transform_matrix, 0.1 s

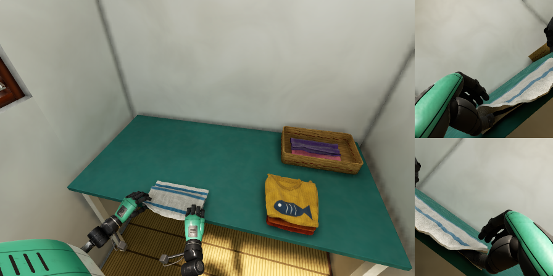R 583 -107 839, 77 26 -59, 56 19 81, 25, tips 15 27 124, 21 66 126, 4 68 125, -13 67 122, -28 68 109. L 577 111 840, 77 -25 -59, -56 19 -81, 26, tips 15 -27 124, 21 -68 125, 4 -67 125, -12 -66 122, -28 -68 109. Base. Camera 146 -350 1651, 74 26 -62, 31 -95 -4
right matrix: -0.316 0.560 0.766 0.583 0.949 0.185 0.256 -0.107 0.001 0.807 -0.590 0.839; gripper: 0.025; thumb: 0.015 0.027 0.124; index: 0.021 0.066 0.126; middle: 0.004 0.068 0.125; ring: -0.013 0.067 0.122; little: -0.028 0.068 0.109
left matrix: -0.313 -0.557 0.769 0.577 -0.950 0.192 -0.247 0.111 -0.010 -0.808 -0.589 0.840; gripper: 0.026; thumb: 0.015 -0.027 0.124; index: 0.021 -0.068 0.125; middle: 0.004 -0.067 0.125; ring: -0.012 -0.066 0.122; little: -0.028 -0.068 0.109
base: 0.000 0.000 0.000

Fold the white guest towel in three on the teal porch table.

right matrix: -0.316 0.561 0.766 0.581 0.949 0.186 0.255 -0.108 0.001 0.807 -0.591 0.837; gripper: 0.023; thumb: 0.015 0.028 0.124; index: 0.021 0.063 0.126; middle: 0.004 0.067 0.125; ring: -0.013 0.065 0.122; little: -0.028 0.066 0.109
left matrix: -0.313 -0.557 0.769 0.576 -0.950 0.192 -0.247 0.112 -0.010 -0.808 -0.589 0.839; gripper: 0.018; thumb: 0.015 -0.035 0.122; index: 0.021 -0.064 0.124; middle: 0.004 -0.065 0.124; ring: -0.012 -0.062 0.122; little: -0.028 -0.064 0.109
